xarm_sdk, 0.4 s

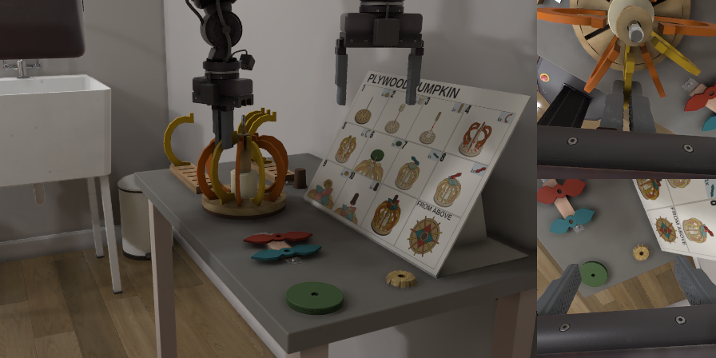R 515 -318 1022, 0 0 -100, 93 -38 -1, 95. L 383 -22 906, 0 0 -100, 48 -88 0, 5. Base. Camera -16 -1044 1146, 42 87 -28, 90 -44 0
right.set_servo_cartesian([514.7, -318.2, 1021.8, -179.6, -0.1, 67.9])
right.set_gripper_position(730)
left.set_servo_cartesian([383.2, -21.9, 905.5, 179.9, -0.1, 28.8])
left.set_gripper_position(41)
base.move(0.0, 0.0, 0.0)

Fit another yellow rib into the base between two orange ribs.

left.set_servo_cartesian([382.9, -21.3, 896.6, 179.9, -0.1, 28.8])
left.set_gripper_position(2)
base.move(0.0, -0.1, 0.0)
